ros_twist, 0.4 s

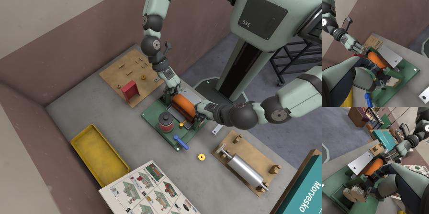R 516 -81 137, 1 0 -100, -1 100 0, 24, tips 12 21 104, 20 58 105, 5 58 105, -9 34 55. L 514 90 138, 0 0 -100, 0 100 0, 27, tips 13 -20 105, 20 -59 105, 6 -60 105, -8 -33 56. Base. Camera 779 164 715, -26 -34 -90, -72 69 -5

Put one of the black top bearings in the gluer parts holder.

right_twist: {linear: {x: -0.001, y: 0.000, z: -0.028}, angular: {x: 0.00, y: 0.00, z: 0.00}}
right_gripper: {position: 0.024}
right_thumb: {thumb_x: 0.001, thumb_y: -0.003, thumb_z: 0.001}
right_index: {index_x: 0.000, index_y: 0.000, index_z: 0.001}
right_middle: {middle_x: 0.000, middle_y: -0.001, middle_z: -0.001}
right_ring: {ring_x: 0.000, ring_y: 0.000, ring_z: 0.000}
left_twist: {linear: {x: 0.000, y: 0.000, z: -0.027}, angular: {x: 0.00, y: 0.00, z: 0.00}}
left_gripper: {position: 0.026}
left_thumb: {thumb_x: 0.000, thumb_y: 0.000, thumb_z: 0.000}
left_index: {index_x: 0.000, index_y: 0.000, index_z: 0.000}
left_middle: {middle_x: 0.000, middle_y: 0.000, middle_z: 0.000}
left_ring: {ring_x: 0.000, ring_y: 0.000, ring_z: 0.000}
cmd_vel: {linear: {x: 0.000, y: 0.000}, angular: {z: 0.000}}
